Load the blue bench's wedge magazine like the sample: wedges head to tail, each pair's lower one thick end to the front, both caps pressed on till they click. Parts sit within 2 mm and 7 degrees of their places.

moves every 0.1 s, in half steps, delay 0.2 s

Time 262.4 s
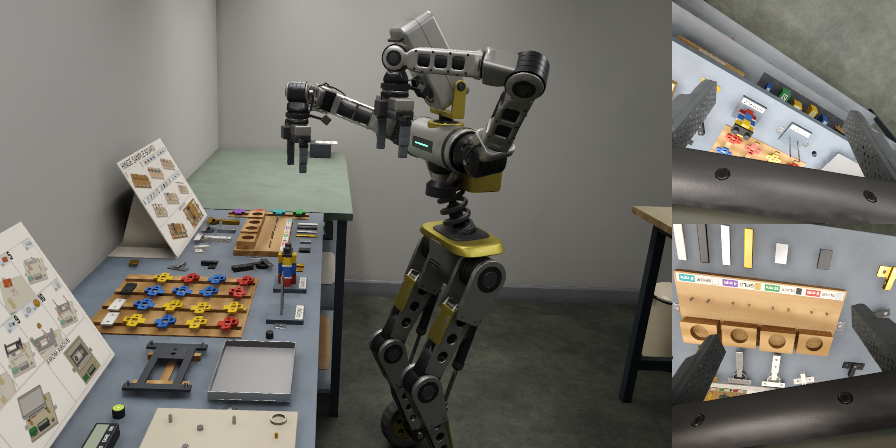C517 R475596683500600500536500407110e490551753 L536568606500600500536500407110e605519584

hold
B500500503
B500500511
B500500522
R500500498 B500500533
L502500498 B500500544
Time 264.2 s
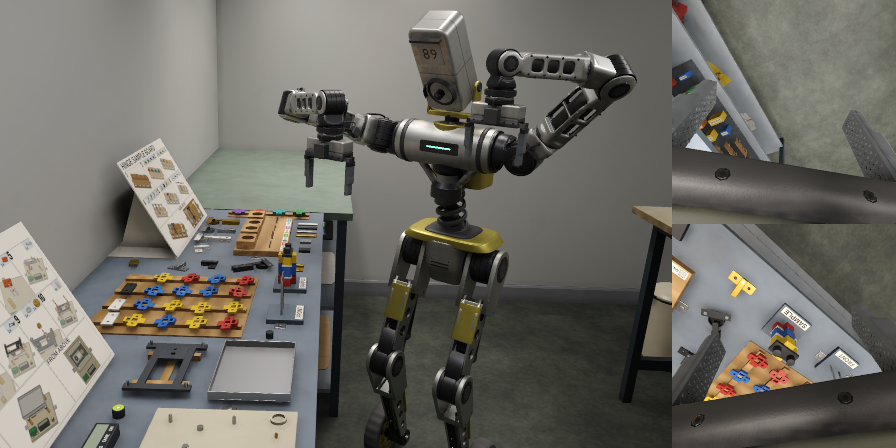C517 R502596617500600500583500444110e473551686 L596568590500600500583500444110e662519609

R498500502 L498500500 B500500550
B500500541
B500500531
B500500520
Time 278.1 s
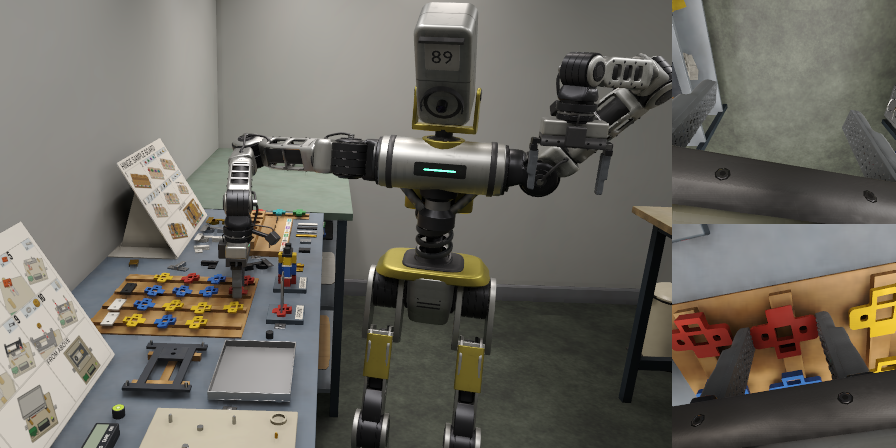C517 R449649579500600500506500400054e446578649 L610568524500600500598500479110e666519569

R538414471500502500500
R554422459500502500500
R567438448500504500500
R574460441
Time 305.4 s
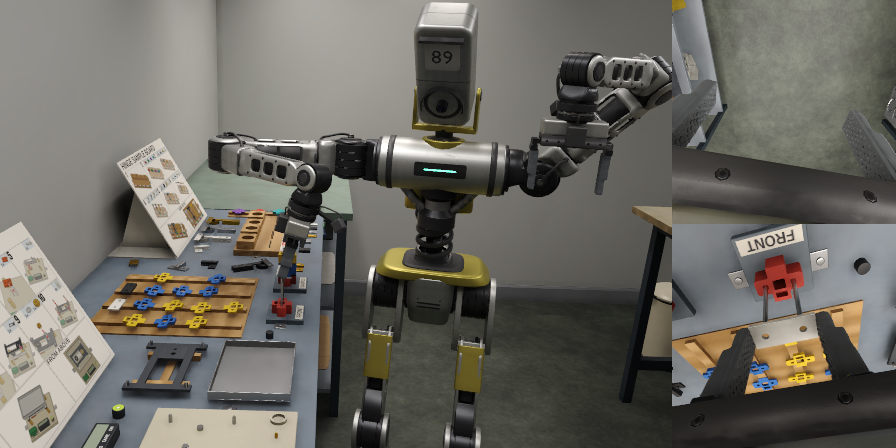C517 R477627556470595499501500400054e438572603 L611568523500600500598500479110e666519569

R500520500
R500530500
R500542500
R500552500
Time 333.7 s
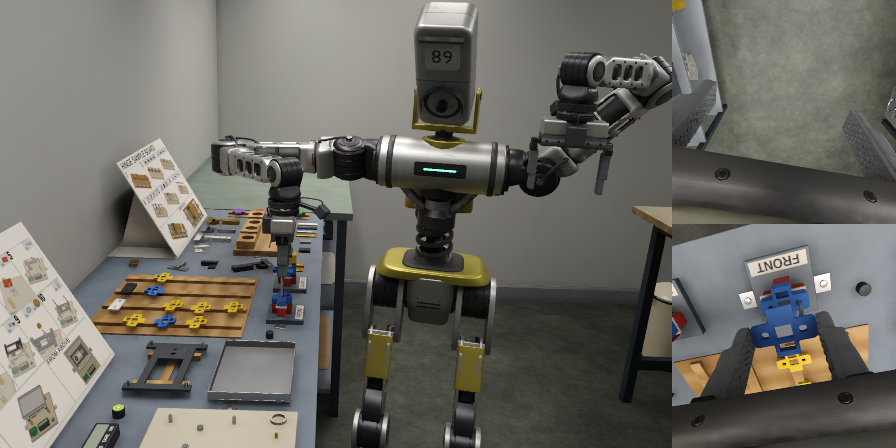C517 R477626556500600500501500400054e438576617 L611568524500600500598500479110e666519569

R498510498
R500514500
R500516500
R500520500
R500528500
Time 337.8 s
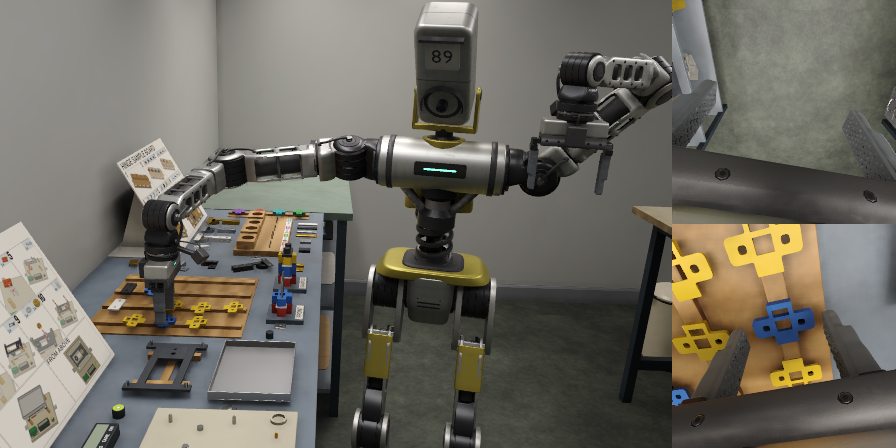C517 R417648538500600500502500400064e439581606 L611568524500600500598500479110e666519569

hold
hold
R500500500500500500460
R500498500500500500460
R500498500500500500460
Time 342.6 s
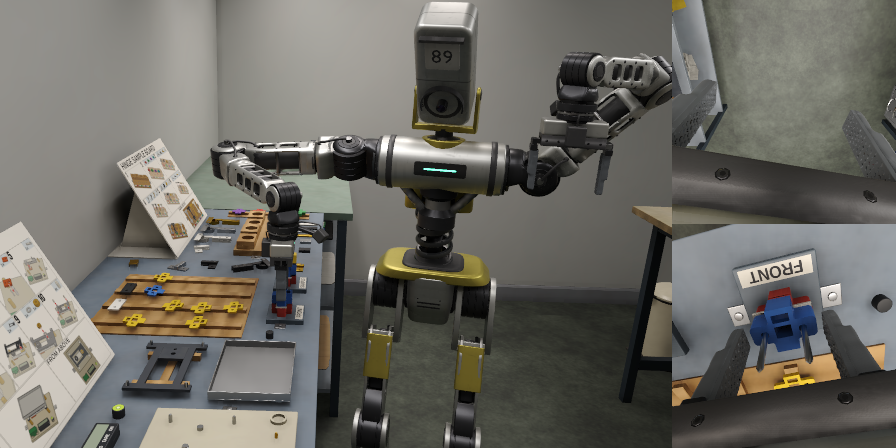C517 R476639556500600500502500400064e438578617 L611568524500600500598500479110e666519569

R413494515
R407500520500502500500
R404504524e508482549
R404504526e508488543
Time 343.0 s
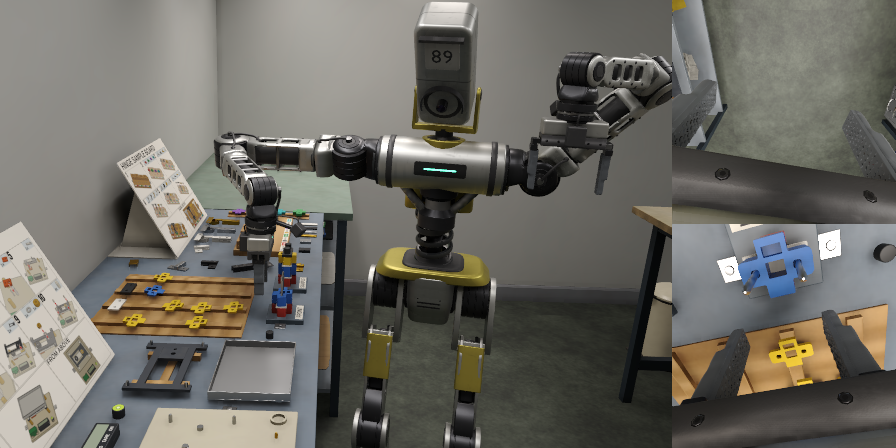C517 R462637558500600500502500400064e438574626 L611568524500600500598500479110e666519569

R404506526500502502500e507490535
R404508528e507490527
R406510528500502500500e505494521
R406510528
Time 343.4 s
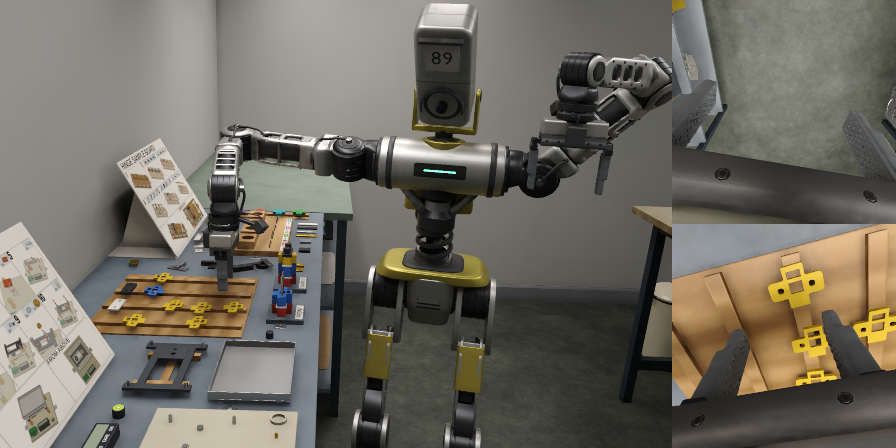C517 R442638564500600500500500400064e440570635 L611568524500600500598500479110e666519569

R406510528
R405510530500502502500
R409512528
R416512527
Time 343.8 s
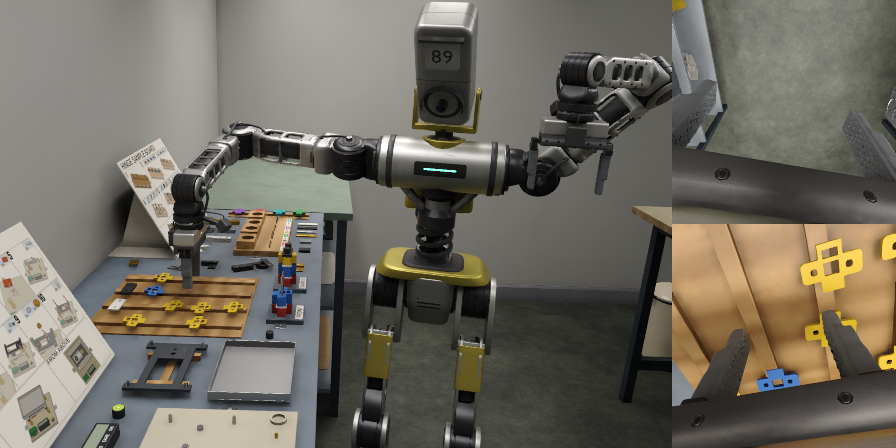C517 R421640570501600500499500400064e441569637 L611568524500600500598500479110e666519569

R431512521
R450510514
R473506507
R490502503
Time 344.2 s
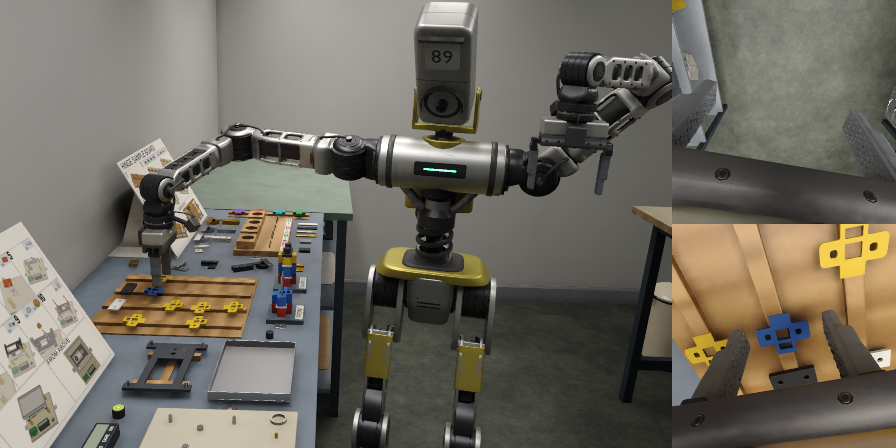C517 R403643576500600500498500400064e440570635 L610568524500600500598500479110e666519569

R498500502
hold
hold
R500516500500502500500
R500532500
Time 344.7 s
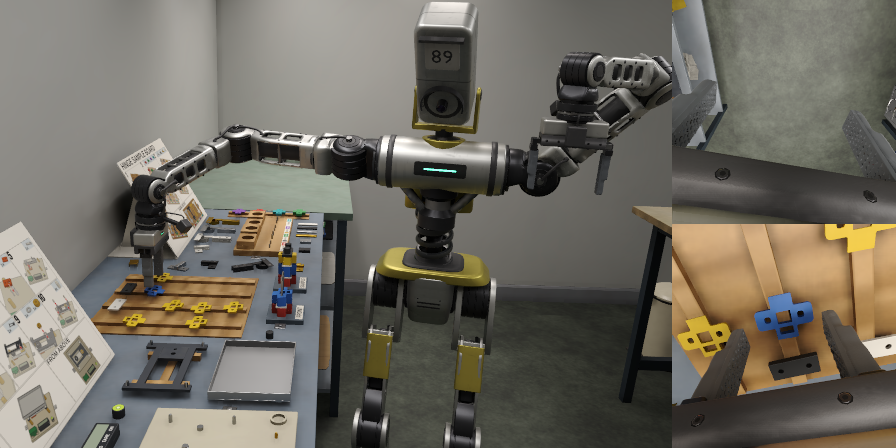C517 R400644577500600500498500400064e440571634 L611568524500600500598500479110e666519569

R500534500
R500528500
hold
R502504500
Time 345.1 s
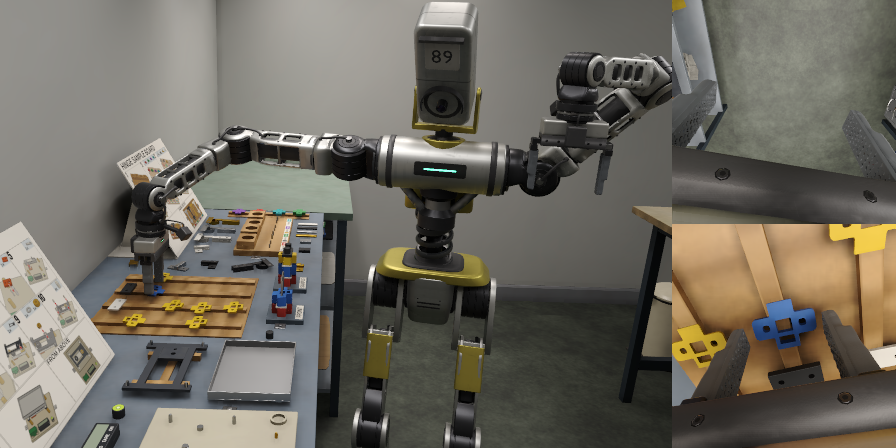C517 R400649577500600500497500400064e440571633 L610568524500600500598500479110e666519569

hold
R500500502500500500460
R500500500500500500460
R500500500500500500460
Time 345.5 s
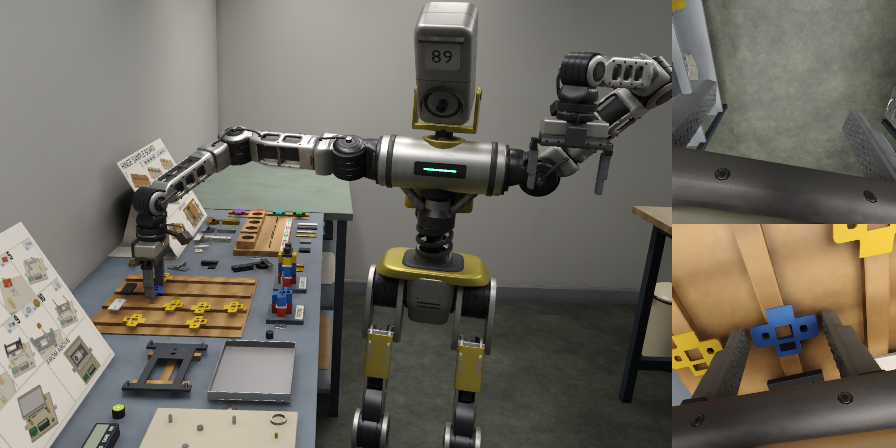C517 R400650577500600500497500400064e440572632 L611568524500600500598500479110e666519569

R500500500500500500490
R502490500500500500490
R506470499500500500490
R521446495
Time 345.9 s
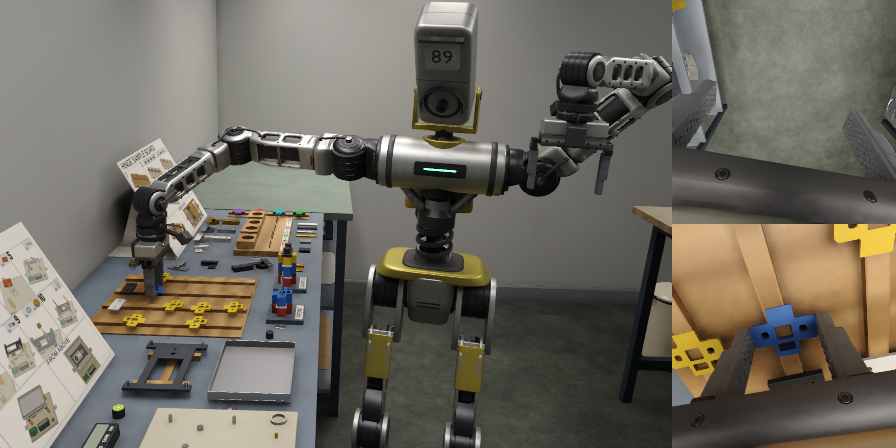C517 R400650577500600500497500400054e440571632 L611568524500600500598500479110e666519569

R542430487
R565428482
R582434479e508496527
R592446476500498498500
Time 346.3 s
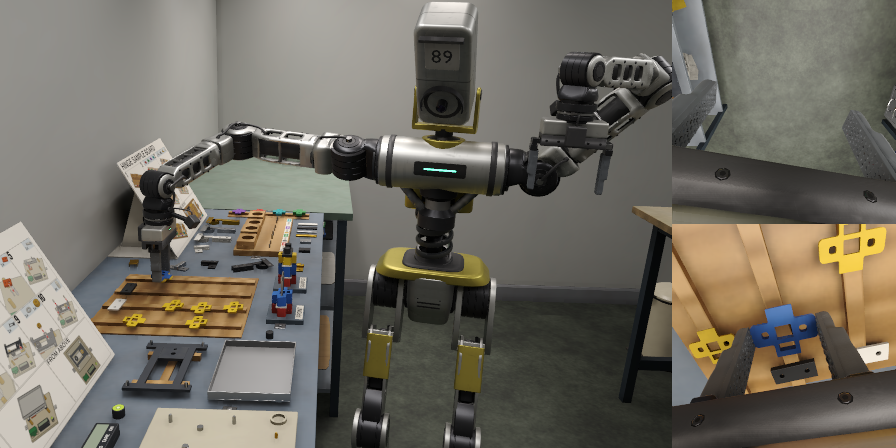C517 R406638575499600500498499400054e441569636 L611568524500600500598500479110e666519569

R598458475
R602468473500498498500
R605474471500498500500
R607478472
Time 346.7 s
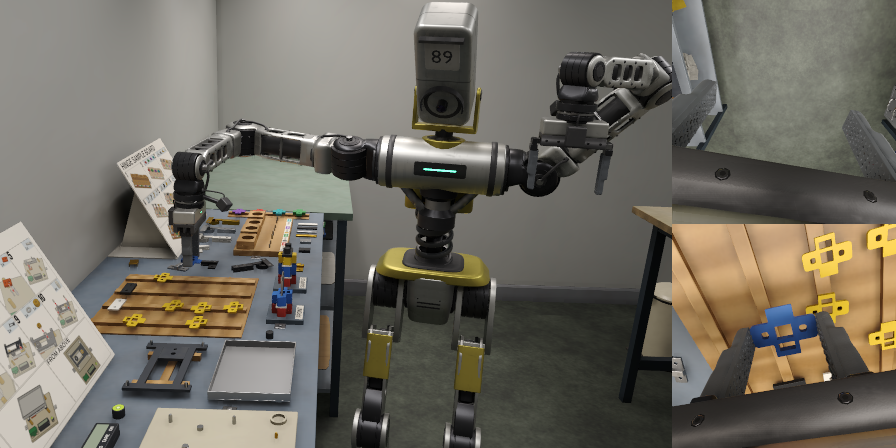C517 R426627570500600500498500400054e442568640 L611568524500600500598500479110e666519569

R607484472500498498500
R607490472
R607496472500498498500
R604504473
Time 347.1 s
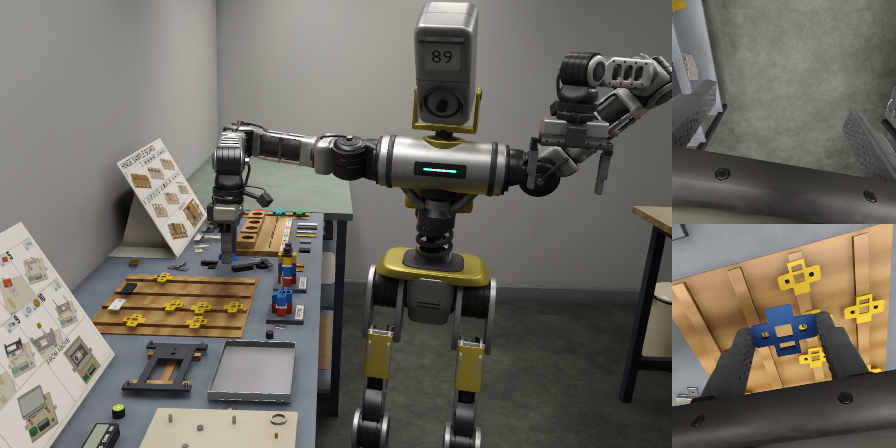C517 R449623564499600500500500400054e441569637 L611568524500600500598500479110e666519569

R600510473500498500500
R584514479
R558516486
R531514492
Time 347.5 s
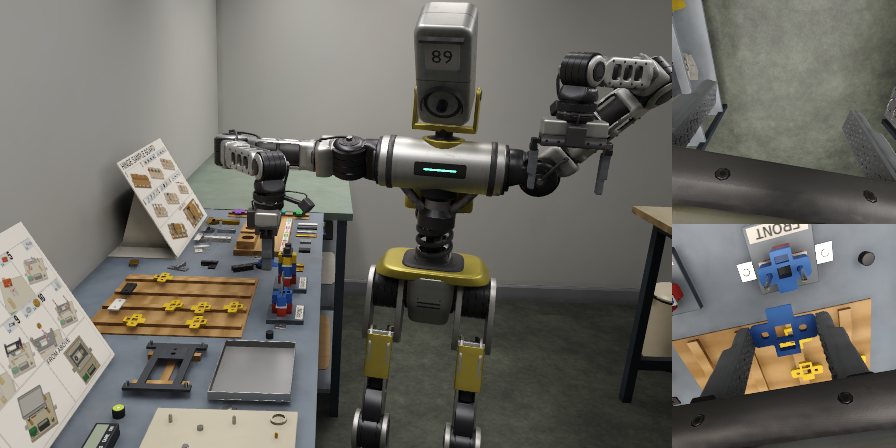C517 R471624558499600500501500400054e438573624 L611568524500600500598500479110e666519569

R513508496
hold
hold
hold
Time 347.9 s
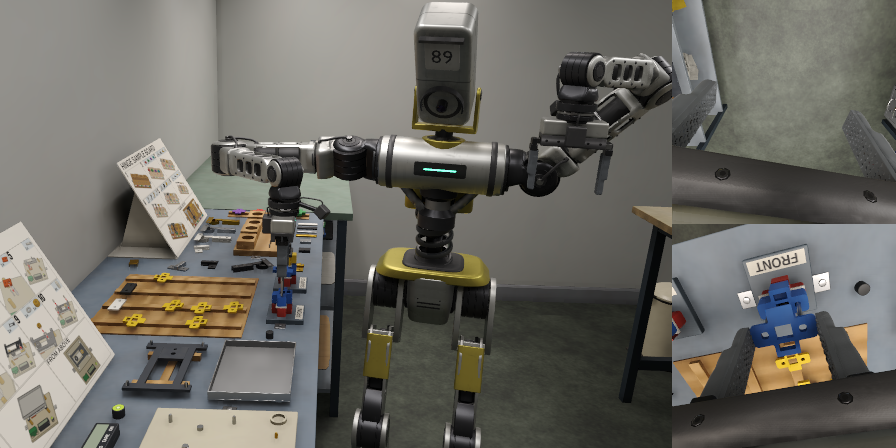C517 R477626556499600500501500400054e438576616 L610568524500600500598500479110e666519569

R500504500
R498510500
R498516500
R500520500
R500530500
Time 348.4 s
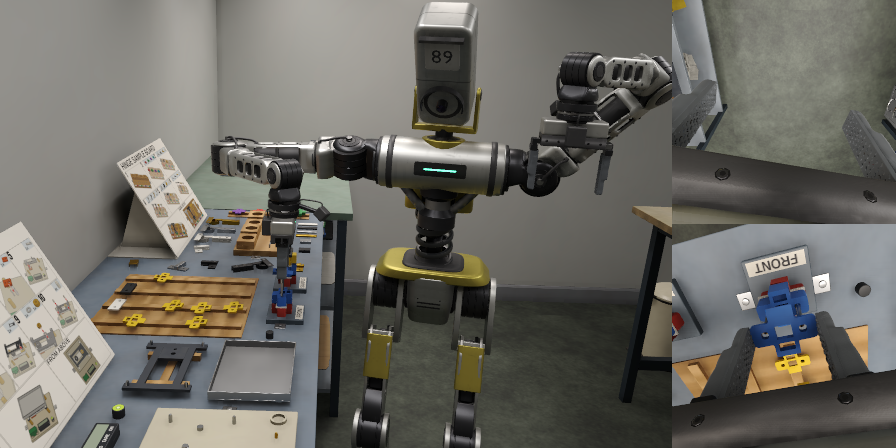C517 R477628556500600500501500400054e438576617 L611568524500600500598500479110e666519569

R500538500
R500538500
R500532500
R500518500
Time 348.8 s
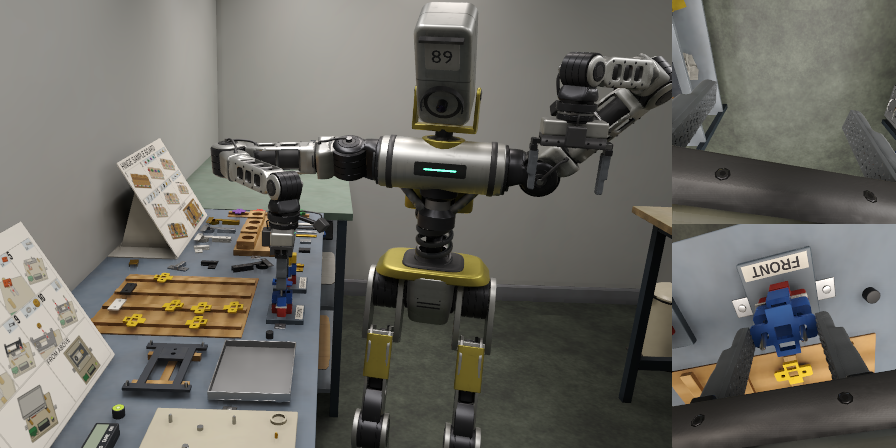C517 R477635556499600500501500400054e438577617 L611568524500600500598500479110e666519569

hold
hold
R500500500500500500510
hold
hold
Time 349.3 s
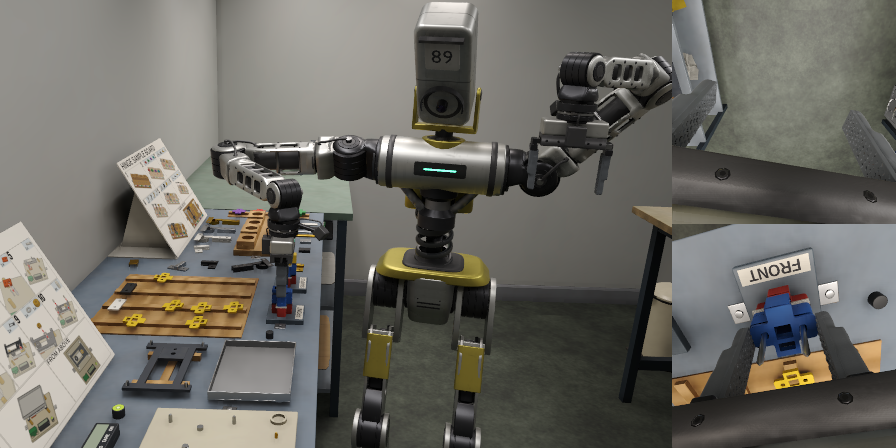C517 R477638556500600500501500400054e438578617 L611568524500600500598500479110e666519569

hold
R498498500
R484494500
R464488499
R437488500
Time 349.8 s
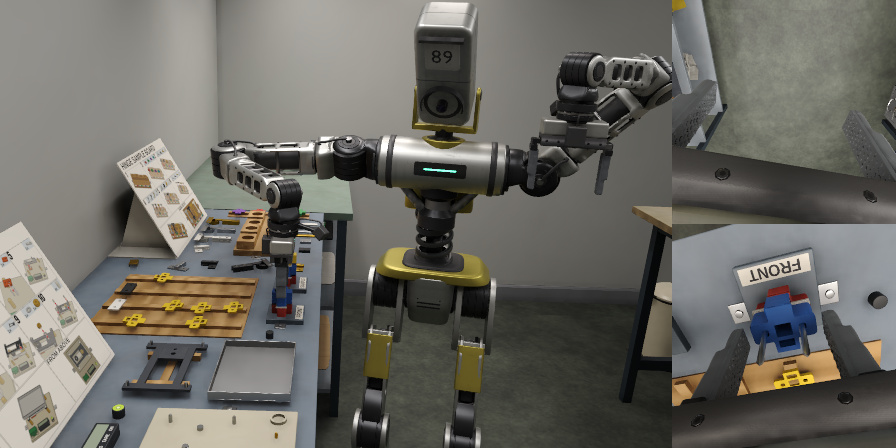C517 R477638556500600500501500400064e438578617 L611568524500600500598500479110e666519569

R417492499
R405498500
R399502499
R399504499
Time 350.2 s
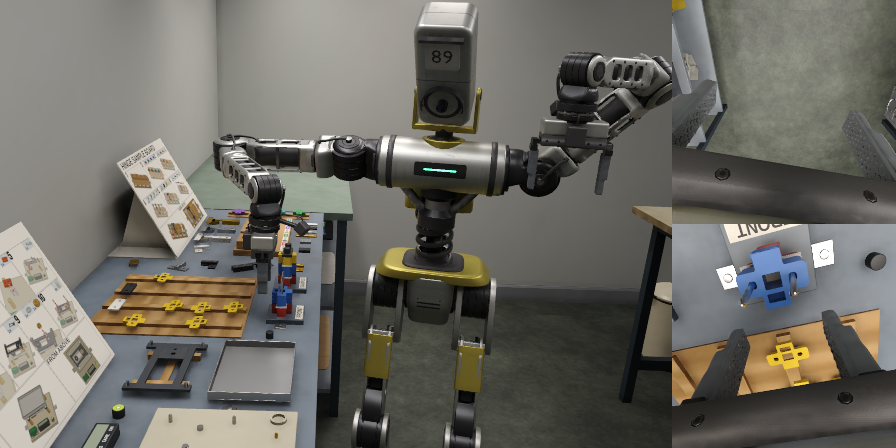C517 R464636556500600500501500400064e438575623 L611568524500600500598500479110e666519569

R399506499500500500500
R399508499
R399510499
R399510499
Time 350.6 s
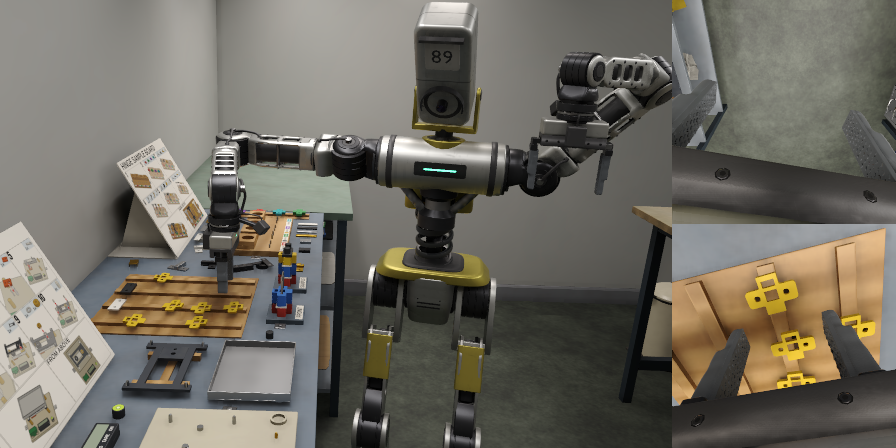C517 R443636556500600500501500400064e439573628 L611568524500600500598500479110e666519569

R401510499
R401510499500502502500
R399510499
R399512499
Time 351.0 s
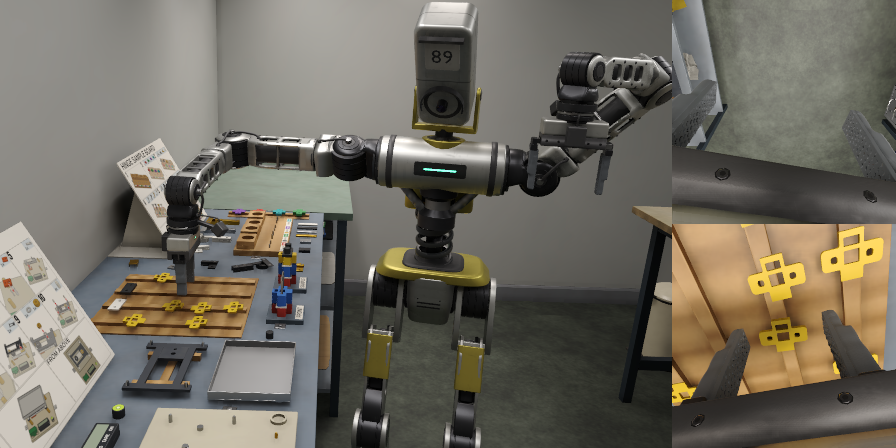C517 R421639556500600500501500400064e438574625 L611568524500600500598500479110e666519569

R402512497e497516449
R406512498e498512437
R414510497e503516432
R436512498
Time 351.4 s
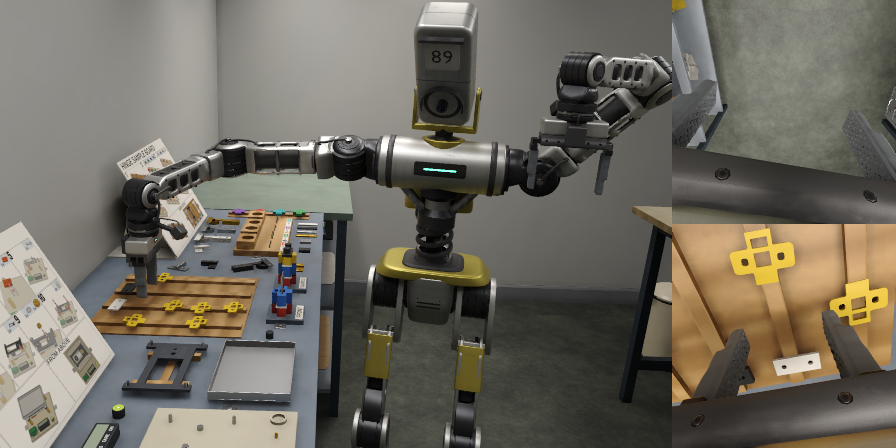C517 R399641556500600500500500400064e438578617 L610568524500600500598500479110e666519569

R458510498
R478504497
hold
hold
